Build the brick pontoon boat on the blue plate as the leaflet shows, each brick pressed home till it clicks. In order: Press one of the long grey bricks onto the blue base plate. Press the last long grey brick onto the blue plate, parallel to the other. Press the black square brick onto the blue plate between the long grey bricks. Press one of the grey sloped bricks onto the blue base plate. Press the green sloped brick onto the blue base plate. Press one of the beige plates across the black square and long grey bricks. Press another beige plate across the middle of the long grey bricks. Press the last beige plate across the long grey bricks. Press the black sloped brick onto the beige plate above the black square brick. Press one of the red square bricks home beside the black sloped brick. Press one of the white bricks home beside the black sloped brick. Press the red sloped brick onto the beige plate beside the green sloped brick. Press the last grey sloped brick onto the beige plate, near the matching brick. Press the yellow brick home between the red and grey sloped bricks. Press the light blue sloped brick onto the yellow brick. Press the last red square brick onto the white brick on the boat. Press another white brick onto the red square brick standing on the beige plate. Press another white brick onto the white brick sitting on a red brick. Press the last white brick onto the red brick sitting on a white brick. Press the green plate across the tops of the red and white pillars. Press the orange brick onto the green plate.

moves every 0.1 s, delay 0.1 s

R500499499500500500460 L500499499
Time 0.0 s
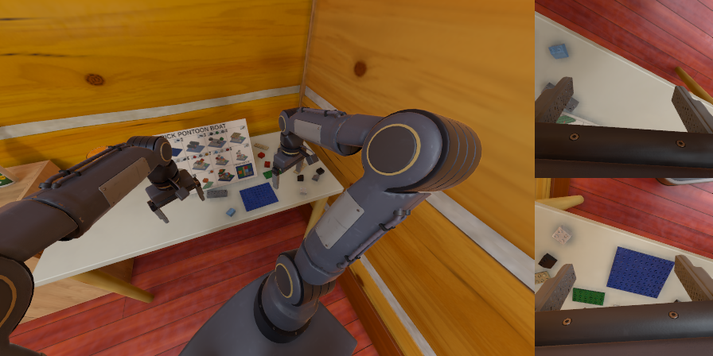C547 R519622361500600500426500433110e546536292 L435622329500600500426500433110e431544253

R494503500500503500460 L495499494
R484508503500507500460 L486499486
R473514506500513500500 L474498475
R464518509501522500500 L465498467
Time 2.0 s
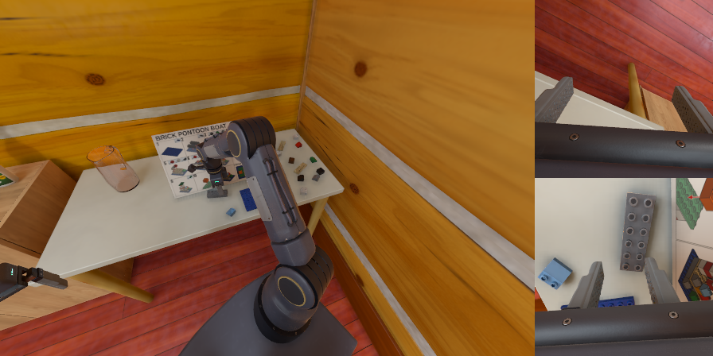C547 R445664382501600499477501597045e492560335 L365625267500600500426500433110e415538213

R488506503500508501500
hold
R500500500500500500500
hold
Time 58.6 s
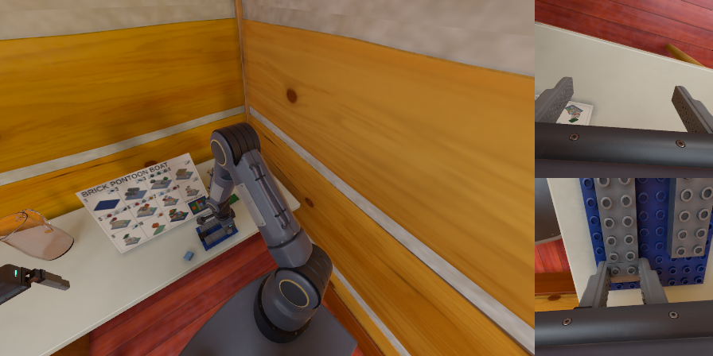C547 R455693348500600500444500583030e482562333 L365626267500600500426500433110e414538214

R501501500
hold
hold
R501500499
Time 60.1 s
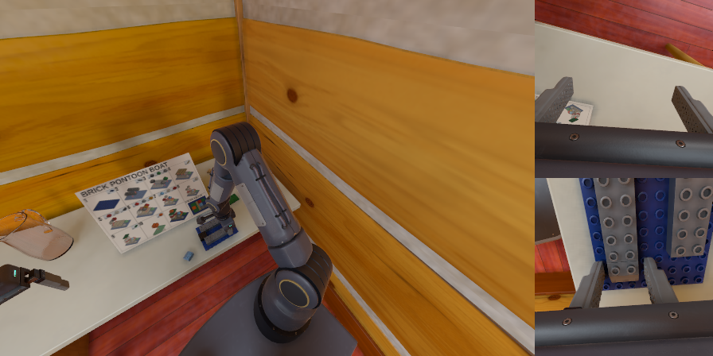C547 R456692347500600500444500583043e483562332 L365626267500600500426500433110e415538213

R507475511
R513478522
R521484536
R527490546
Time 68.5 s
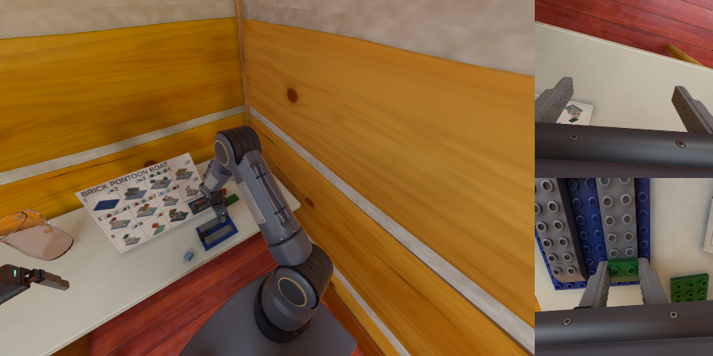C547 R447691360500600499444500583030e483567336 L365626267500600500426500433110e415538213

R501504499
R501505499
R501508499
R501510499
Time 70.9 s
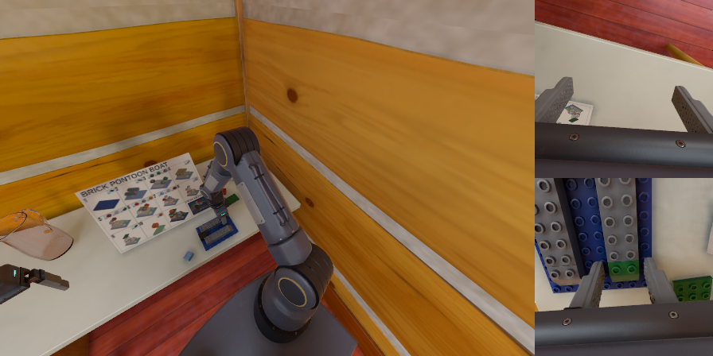C547 R446689360500600500444500583043e484565336 L365626267500600500426500433110e415538213

R517478517500507500540
R526484528500513500540
R535489538500519500533
R538494541500523500500
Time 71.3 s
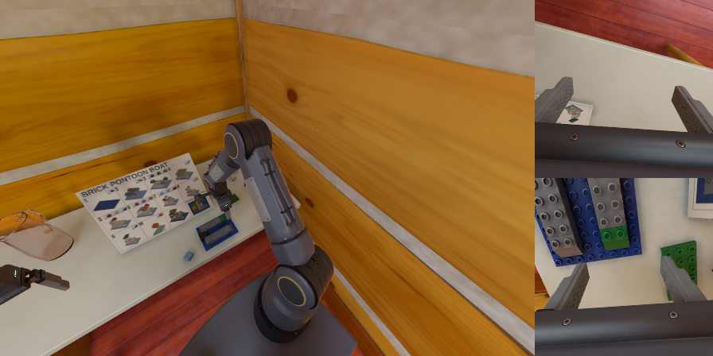C547 R453682368500600500454500589083e491562337 L365626267500600500426500433110e415538213

R539497542500525500500
R538499542500526500500
R540499544500527500500e517512516
R538501542501526500500e515514516
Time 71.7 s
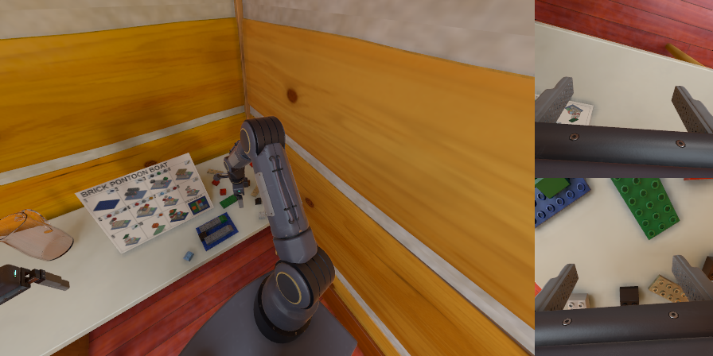C547 R472680388499600499494501600105e501565344 L365626267500600500426500433110e415538213

R537503540501525500500
R532506534500524500500
R524510527500520500500
R517513518500515499500
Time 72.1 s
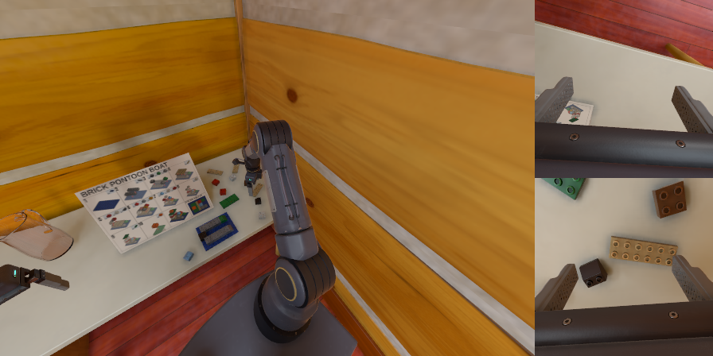C547 R487682404499600499530501595105e505572350 L365626267500600500426500433110e414538213

R508513508501509500500
R503507503501504500500
R501502500
hold
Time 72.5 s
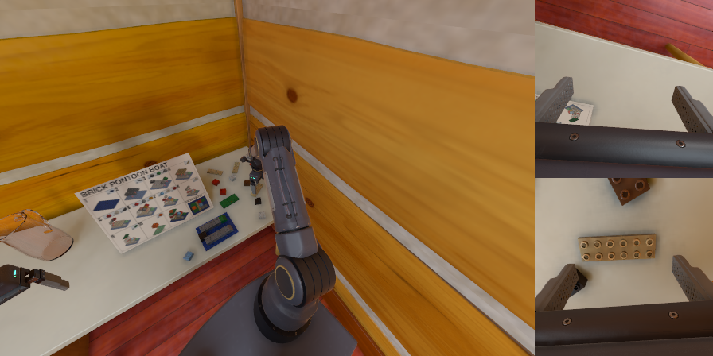C547 R490687408500600500542500591105e504576352 L365626267500600500426500433110e414538213

hold
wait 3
R500499498
hold
hold
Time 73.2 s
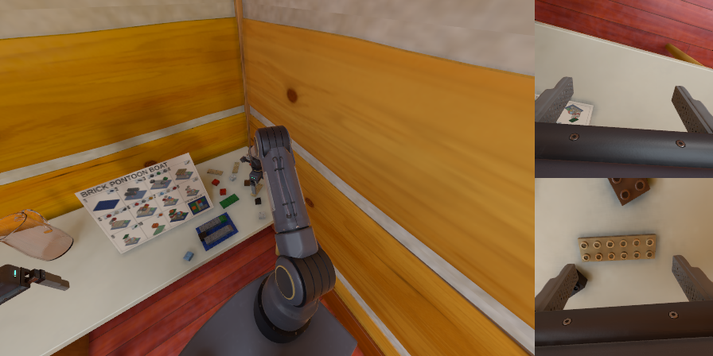C547 R490687408500600500541500591105e504575352 L365626267500600500426500433110e414538213

hold
R499500499500500500505
R497502499
R494504498500502500500
R493506498500503500500
R495511498500502500500
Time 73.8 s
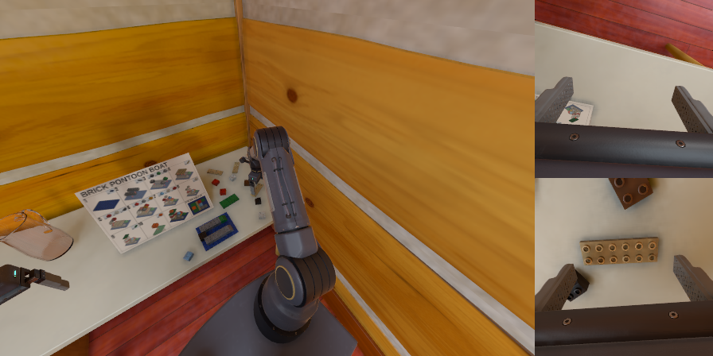C547 R488688408500600500542500591110e503576352 L365626267500600500426500433110e414538213

R498516499
R499515499
R500511499
R500506499
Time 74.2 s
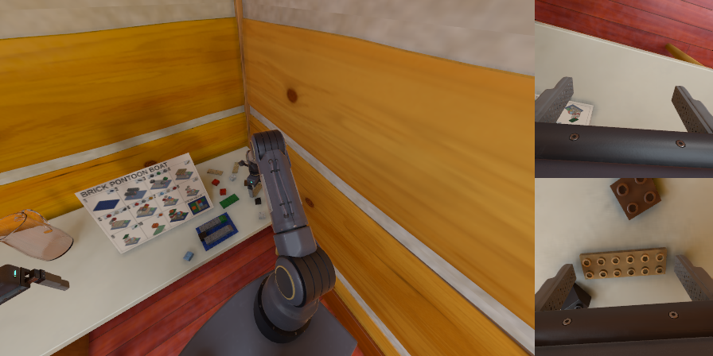C547 R487695407500600499544501590110e501581354 L365626267500600500426500433110e414538213

hold
hold
R501499499500501500460
R501499499500501500460
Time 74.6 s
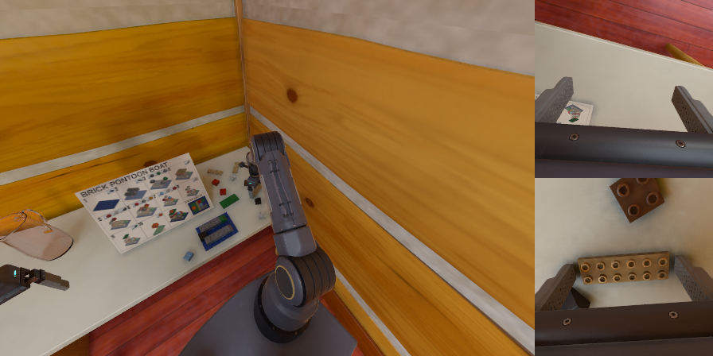C547 R487696407500600500544500590110e501582354 L365626267500600500426500433110e414538213

R500499500500500500460
hold
R500499499
R501499499501500500460
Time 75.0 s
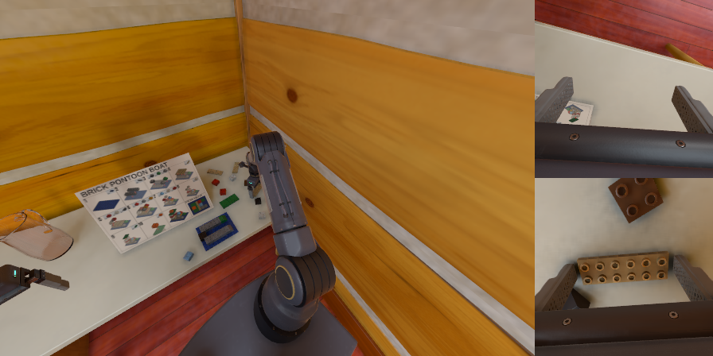C547 R487696408500600499545501590095e501582354 L365626267500600500426500433110e414538213

R501499499501500500490
R500499499500500500490
R500499499500500500490
hold
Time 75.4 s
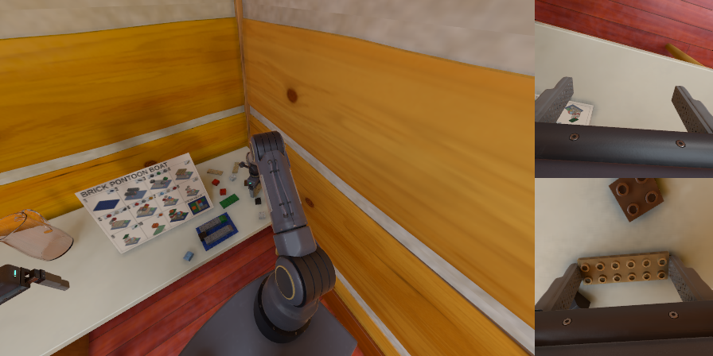C547 R487696408500600500545500590094e501581354 L365626267500600500426500433110e414538213

hold
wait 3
R500487499
R499476497500499500500
R492472489500497500500
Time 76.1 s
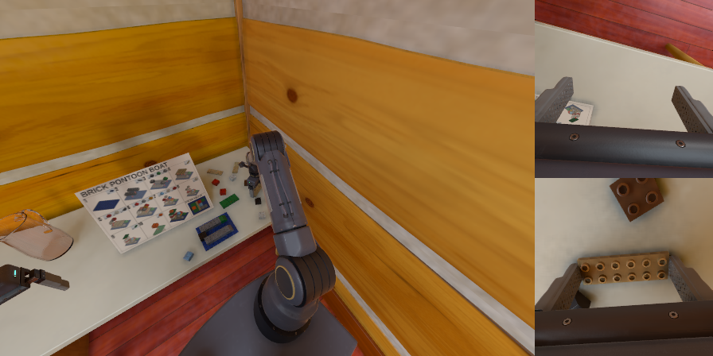C547 R487694407500600500545500590094e501580353 L365626267500600500426500433110e414538213

R484475478500493500500
R473481466500488500500
R465487456500483500500e490478481
R462493451499480500500
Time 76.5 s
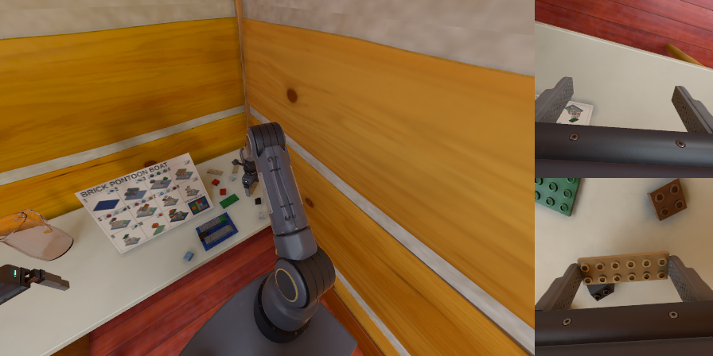C547 R479684399500600500535500594094e499569346 L365626267500600500426500433110e414538213

R462496451499479500500
R461497451500478500500
R461496450500478500500
R461496450500479500500
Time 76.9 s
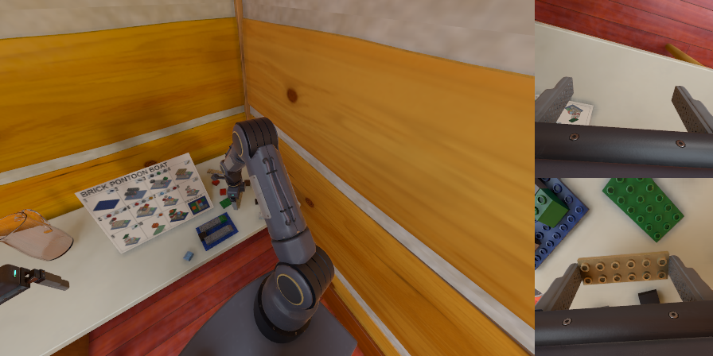C547 R460681375500600500499500600094e490561336 L365626267500600500426500433110e415538213

R461497450500478500500
R463498452499478500500e481497484
R463499452499478500500e481500485
R467504458500480500500
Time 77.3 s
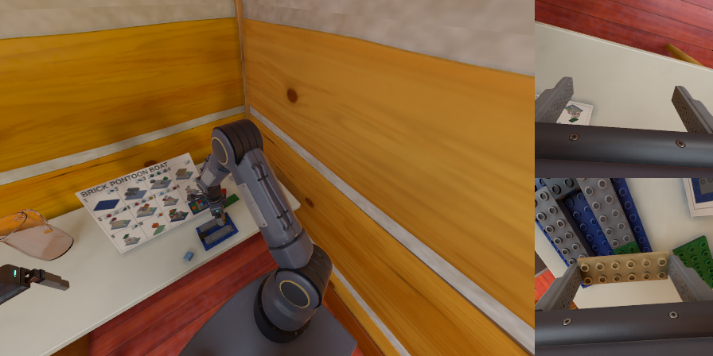C547 R443681354500600500467500594094e481559327 L365626267500600500426500433110e415538213

R473508465500482501500
R483512478499487501500
R491513488499492500500
R497509495500497500500
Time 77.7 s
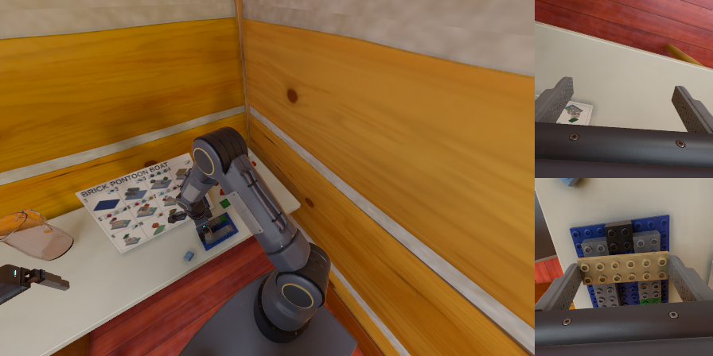C547 R433685342500600499445501584094e474563325 L365626267500600500426500433110e415538213

hold
hold
R501499500
hold
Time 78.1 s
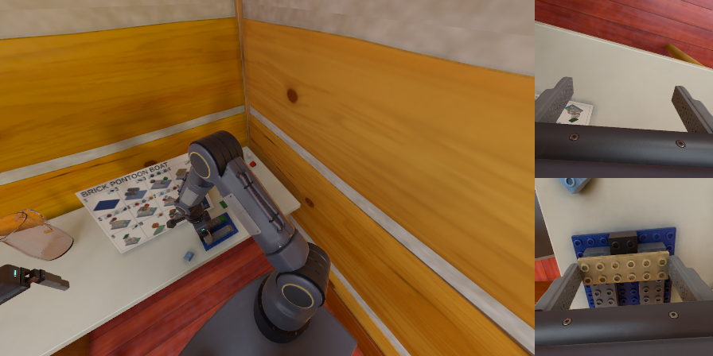C547 R432686341500600500444500583094e473563324 L365626267500600500426500433110e415538213

hold
hold
hold
R502500501
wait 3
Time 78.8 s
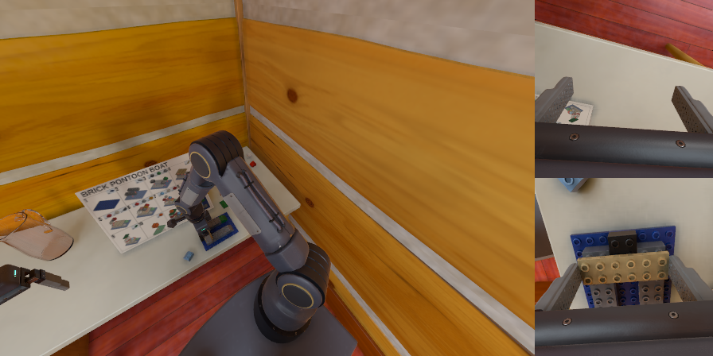C547 R432687341500600500444500583094e474563325 L365626267500600500426500433110e415538213

R500501499500499501500
R500502499
R500503500
R500504500
R501504500
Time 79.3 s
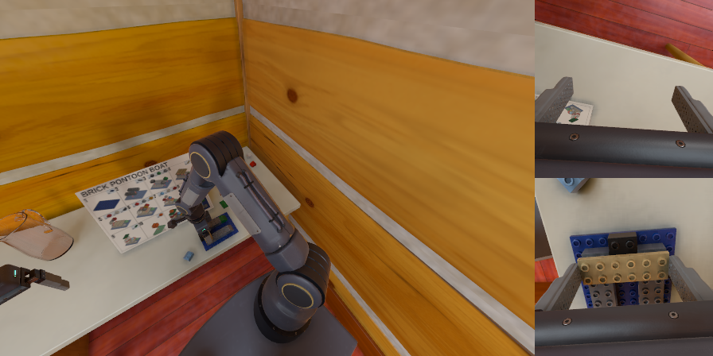C547 R432688341499600500443500582094e473564325 L365626267500600500426500433110e415538213

R501504500
R501508499
R501513499
R501516499
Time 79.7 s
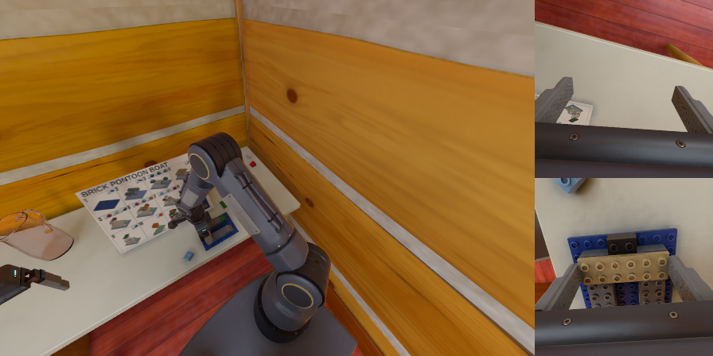C547 R432689341499600500444500583094e472565326 L365626267500600500426500433110e414538214

R501518499
R501518499
R501516499
R501509499
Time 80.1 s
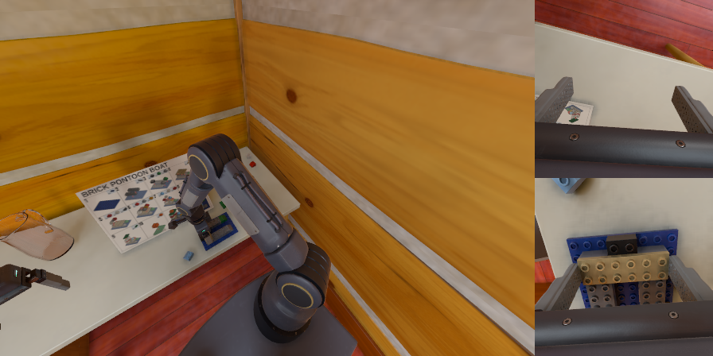C547 R431690342500600500444500583094e471566326 L365627267500600500426500433110e414538214

R501502499
R501500499
hold
hold
